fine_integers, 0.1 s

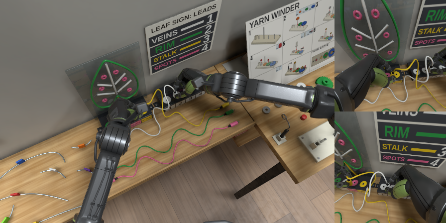R 647 -76 103, 12 54 -83, 98 -18 2, 2, tips 15 35 124, 16 59 126, 6 45 65, -10 42 58, -22 41 52. L 645 71 102, 11 -54 -83, -98 -18 -2, 2, tips 15 -34 124, 16 -59 126, 6 -45 65, -10 -42 58, -21 -41 52. Base. Camera 265 149 858, 40 -19 -90, -45 -89 -1
64741,-7580,10333,-20720,-17466,-6490,224,1497,3457,12416,1568,5880,12552,630,4481,6507,-975,4240,5772,-2167,4080,5241,64456,7052,10232,20786,-17377,6379,238,1525,-3437,12411,1612,-5887,12555,645,-4464,6538,-1033,-4212,5784,-2144,-4083,5228,0,0,0

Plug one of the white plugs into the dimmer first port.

65770,-5867,9776,-19761,-16240,-7863,0,1596,4233,12214,1668,5080,12352,624,4483,6499,-982,4258,5760,-2127,4063,5219,65955,5468,9672,19909,-16120,7847,0,1625,-4237,12211,1712,-5087,12255,645,-4464,6438,-1040,-4221,5731,-2087,-4092,5204,5,0,0
